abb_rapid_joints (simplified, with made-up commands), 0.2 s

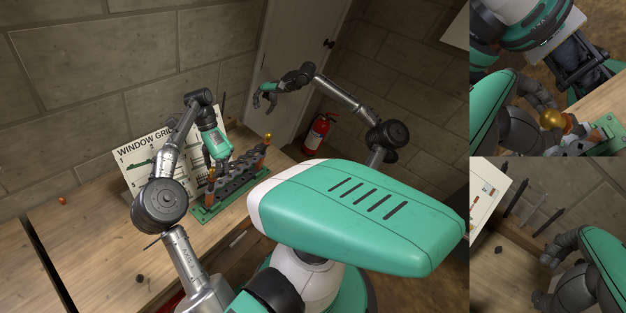R joints 8 108 28 103 100 -70 22, 522 -385 274, 2 2 -100, 100 1 2, 35, tips 15 22 124, 24 72 125, 6 72 125, -10 40 66, -21 39 59. L joints 128 -1 -99 58 149 -114 -116, 437 -55 225, -1 -1 -100, 100 -5 -1, 20, tips 16 -30 124, 24 -65 125, 6 -65 125, -10 -43 56, -22 -42 51. Torso joints 156. Base. Camera 98 321 815, 41 -57 -71, -71 -69 15
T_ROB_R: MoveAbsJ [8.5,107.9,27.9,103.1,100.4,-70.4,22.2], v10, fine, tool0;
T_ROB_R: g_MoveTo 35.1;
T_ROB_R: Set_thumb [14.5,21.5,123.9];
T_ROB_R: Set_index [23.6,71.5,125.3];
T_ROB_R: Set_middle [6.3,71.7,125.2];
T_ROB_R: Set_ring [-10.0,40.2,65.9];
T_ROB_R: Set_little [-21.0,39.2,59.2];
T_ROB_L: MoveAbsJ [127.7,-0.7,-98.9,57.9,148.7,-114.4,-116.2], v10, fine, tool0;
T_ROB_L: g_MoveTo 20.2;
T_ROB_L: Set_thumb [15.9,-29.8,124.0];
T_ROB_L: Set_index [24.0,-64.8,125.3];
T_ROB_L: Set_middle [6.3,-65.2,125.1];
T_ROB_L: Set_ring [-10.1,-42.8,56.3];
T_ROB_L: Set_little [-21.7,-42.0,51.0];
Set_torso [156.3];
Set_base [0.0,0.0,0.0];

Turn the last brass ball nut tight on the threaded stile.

T_ROB_R: MoveAbsJ [8.7,107.6,27.9,103.2,100.2,-70.5,22.1], v10, fine, tool0;
T_ROB_R: Set_thumb [14.0,21.3,123.9];
T_ROB_R: Set_index [23.8,71.5,125.8];
T_ROB_R: Set_middle [6.3,71.4,125.3];
T_ROB_R: Set_ring [-10.0,40.4,66.0];
T_ROB_R: Set_little [-21.5,39.5,58.9];
T_ROB_L: MoveAbsJ [128.1,-1.0,-99.1,57.8,148.8,-114.7,-115.9], v10, fine, tool0;
T_ROB_L: g_MoveTo 5.0;
T_ROB_L: Set_thumb [14.9,-42.8,120.5];
T_ROB_L: Set_index [22.8,-57.7,123.3];
T_ROB_L: Set_middle [6.1,-57.9,122.1];
T_ROB_L: Set_ring [-10.3,-42.4,55.9];
T_ROB_L: Set_little [-21.0,-41.2,51.6];
Set_base [0.1,-0.1,0.0];
